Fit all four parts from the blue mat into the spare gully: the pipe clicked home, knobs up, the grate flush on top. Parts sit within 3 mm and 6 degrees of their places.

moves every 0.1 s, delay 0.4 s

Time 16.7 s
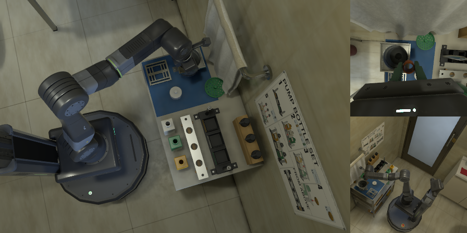C579 R516772356523597510542499409031e426695301

R500502501
R500501499
R499501499
hold
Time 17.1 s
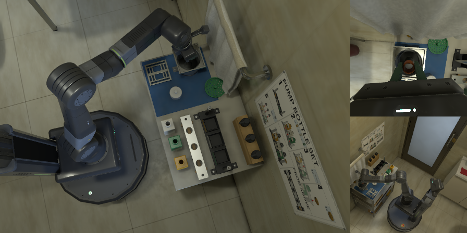C579 R516775365524597511543500410031e429697306

hold
hold
R500509499
R500520499
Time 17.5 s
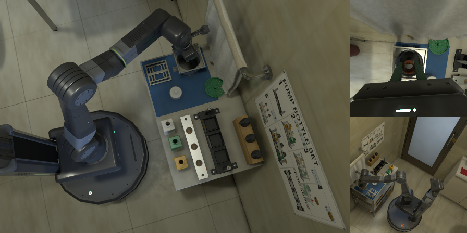C579 R516776365524597511543500409031e429697307

R499527499
R499528498
R499530498
R499529499
R499525499
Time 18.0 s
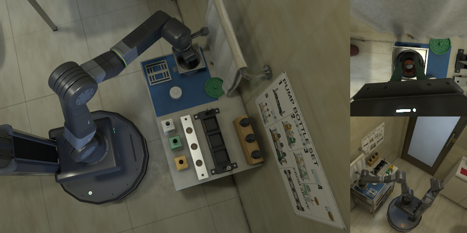C579 R516782365523597511543500409031e430698308

R499519499
R499513499
R500508499
R500505499
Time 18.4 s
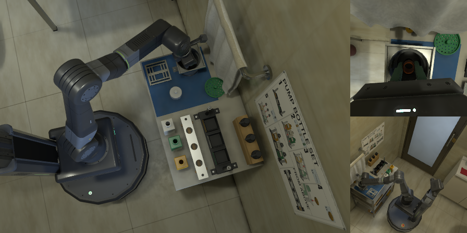C579 R515795365523597511542500409031e433699311

R500505499
R500507499
R500509499
hold
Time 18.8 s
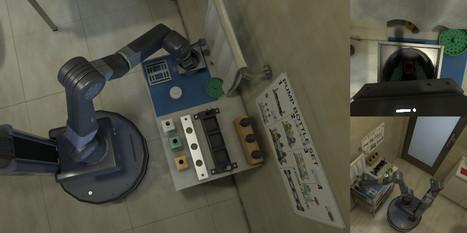C579 R516800365524597511543500409031e434700312

hold
R500505499
R499502499
R499499499
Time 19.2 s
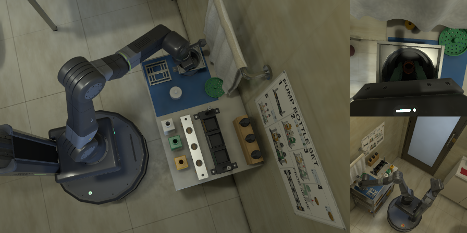C579 R516800365524596511543500409031e434700312

R499496499
hold
hold
R499497499
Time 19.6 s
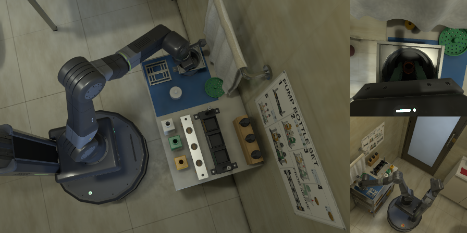C579 R516800365524596511542500409031e434700312

R499499499500500500510
R500499499500500500507
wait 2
R499498499
R498488498
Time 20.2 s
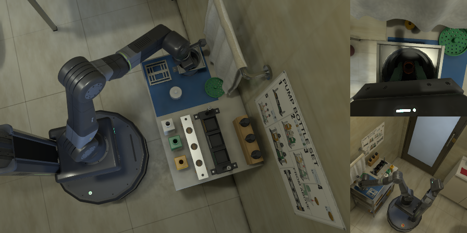C579 R516800365524597511542500409031e434700312

R496476498
R494462497
R493453495
R490454488501500497500
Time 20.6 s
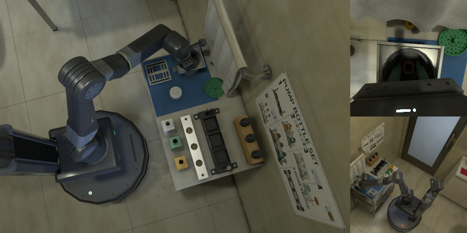C579 R516798365524597511542500409038e434700311

R485463479503499494496
R480479467505499490500
R477495458506499487500
R477508454506498486500
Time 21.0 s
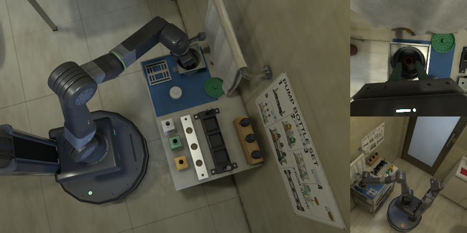C579 R513781362525596512542500409038e426696304

R480516455506497487500
R484521459506497490500
R487522466504498492500
R493519477502499495500
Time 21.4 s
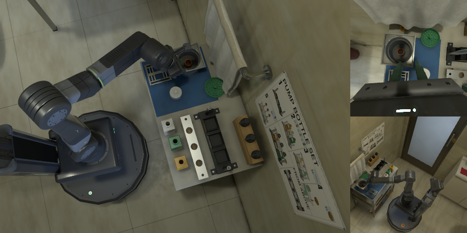C579 R504777346541589520544500410034e410690286

R498515488
R500509495
R500505498
R500502500
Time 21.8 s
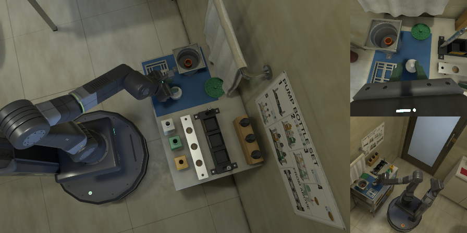C579 R499786332551582527547500412034e401690278

R501502500
hold
hold
R500499500
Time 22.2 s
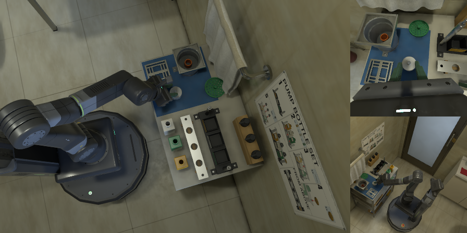C579 R499789331551582527547500412034e402690278

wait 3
R500500500
hold
hold
R503508501
R507515503
R508518504
R506515503
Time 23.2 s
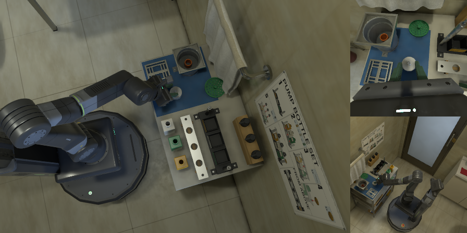C579 R499789331551582527547500412034e402690279

R504511502
R502507501
R501504500
hold
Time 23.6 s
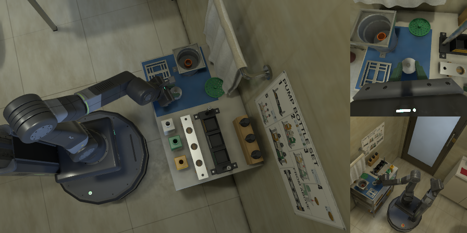C579 R501795332551582527547500412034e408690284

hold
R500499500500500500466
hold
hold
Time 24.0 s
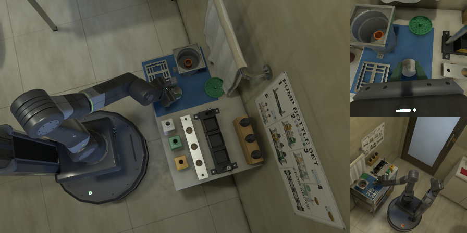C579 R503797333551582527547500412034e410690285

hold
hold
hold
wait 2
R500490500
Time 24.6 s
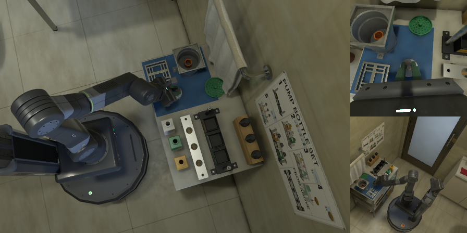C579 R503797333551582527547500412013e410690285

R501479500
R504466499500499500500
R508457500
R511453507500499500500
R514455516500498500500
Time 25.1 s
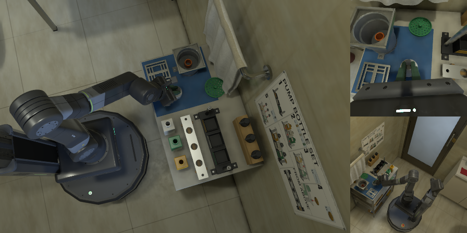C579 R503793333551582527547500412013e408690283

R515464529
R515474539500498500500
R514486546500498500500
R514496548
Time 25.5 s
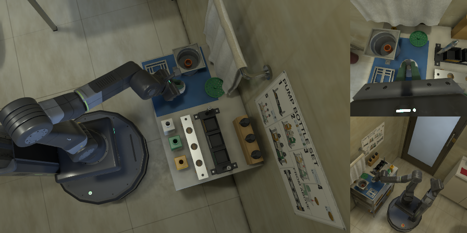C579 R507775336550582528549500413013e403690280

R512503543501499500500
R509506535
R505507522
R502507511
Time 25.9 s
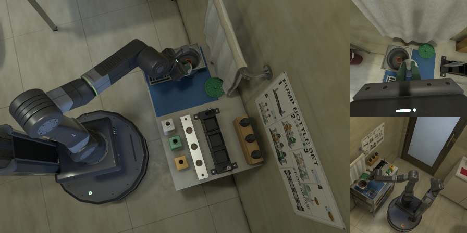C579 R513768354549582529551499414013e412691289

R500504504
R500502500
R500501499
R500501499
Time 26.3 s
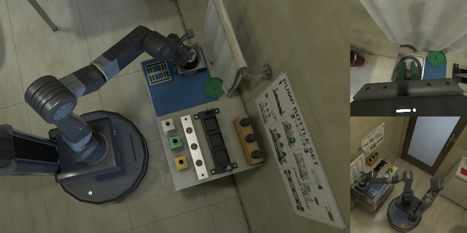C579 R516771365549582530552500414013e418692296

hold
hold
hold
hold
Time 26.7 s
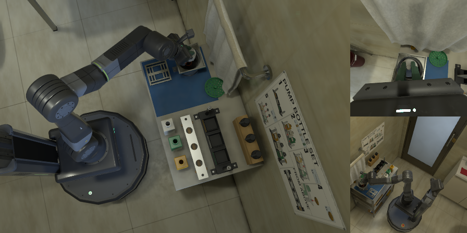C579 R516772366549582530552500414013e418692296

R499499499
hold
R499499499
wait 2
R500508499
R499518499
R499525499
R499527498
R500528498
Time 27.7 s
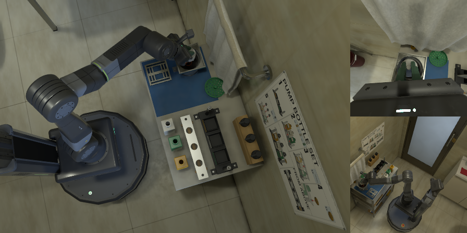C579 R516772366549582530552500414013e418692296

R500526499
R499521500
R499516500
R499511499
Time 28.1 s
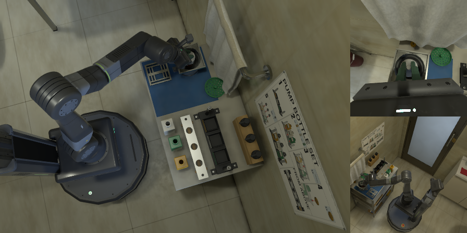C579 R516783365549582530552500414013e421694300

R500507499
R500503499
hold
hold
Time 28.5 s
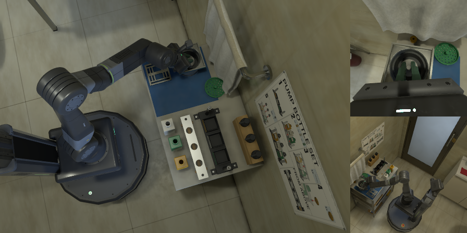C579 R516791365549582530552500414013e424695302

R499499499500500500513
hold
hold
hold
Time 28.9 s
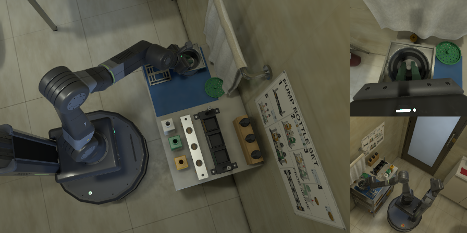C579 R516793365549582530552500414013e424695303

hold
hold
R499495499
R496486497
R493474495
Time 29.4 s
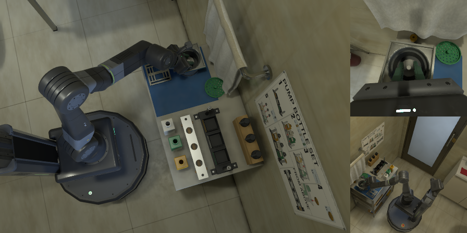C579 R516793365549582530552500414026e424695303

R490462492
R492461484500501500503
R499469472500502499500
R508484462501503499507
R516499457501504499500
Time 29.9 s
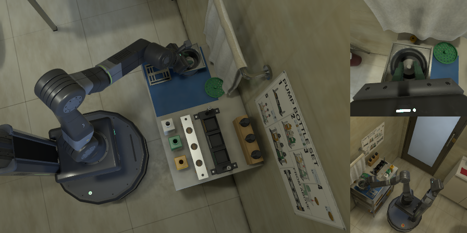C579 R514785364549582530552500414026e419693297

R523513459501505499500
R528524465500505499500
R533529475500505498500
R538529486500505498500
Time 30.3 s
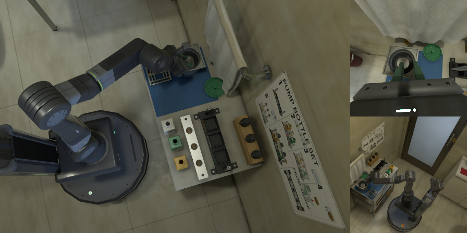C579 R516775349551581529548500412033e413691289

R538527494500504498500
R532525499500503498500
R523519500
R513512501
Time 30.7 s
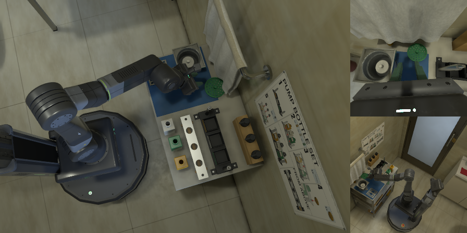C579 R528785338554580526543500410033e424693293

R506506500
R502503500
R501501500
R500500500
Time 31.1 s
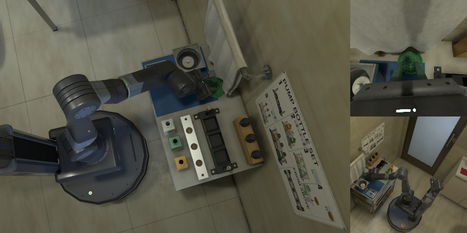C579 R540795338556579524540500408033e435697299

R500500500
hold
hold
hold
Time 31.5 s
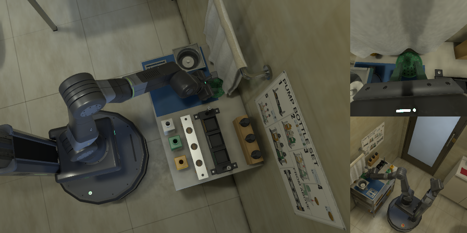C579 R541796338557579524540499408033e436698299

R502506501
R505513502
R507516502
R506513502
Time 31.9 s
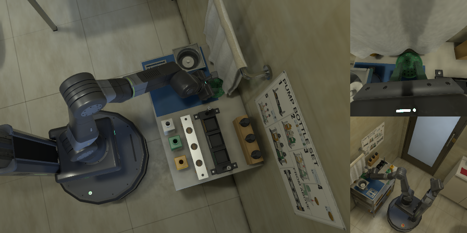C579 R541796338557579524540499408033e437698300

R504509502
R502506501
R500503500
hold
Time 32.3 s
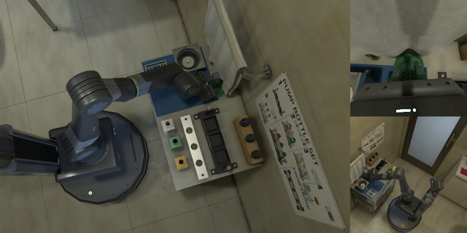C579 R544803339557579524540499408033e441700302

hold
R499499499500500500467
hold
R500499500
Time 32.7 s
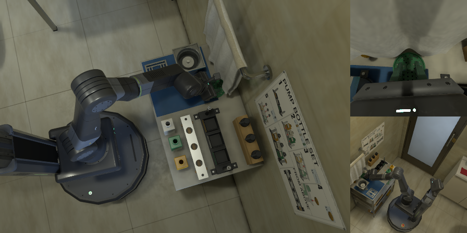C579 R545804340557579524540500408033e443701303

R500499500
hold
hold
hold
hold
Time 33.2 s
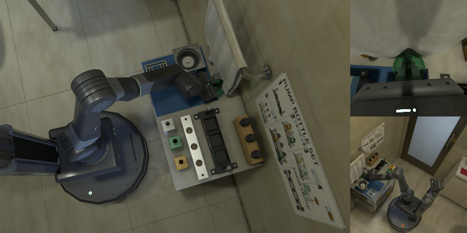C579 R545804340557579524540499408013e443701303

R498490499
R495480498
R483471495
R472469491
R464468489501498500500
R462468491501497500500
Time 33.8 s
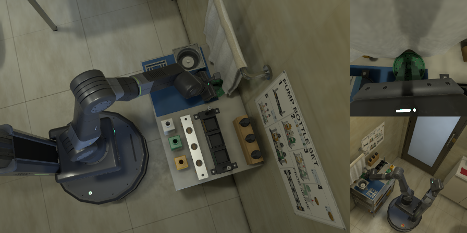C579 R544800339557579524539500408013e440700302

R466465498500496499500
R471464508500496499500
R479470524501495499500
R484478538501495499500
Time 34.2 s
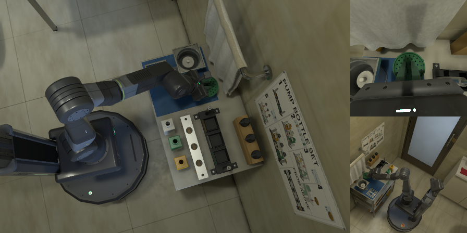C579 R531787336556578526541500409013e424693293

R487489546501495499500
R488497547501495499500
R489505542
R491508533501498499500
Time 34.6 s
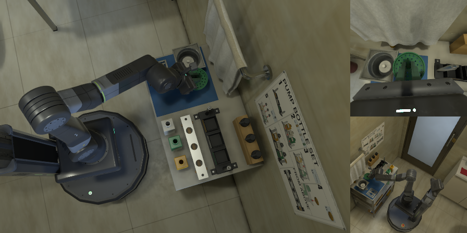C579 R521775345556577530547500412013e414691288

R494508521
R497506510
R499504503
R500503500
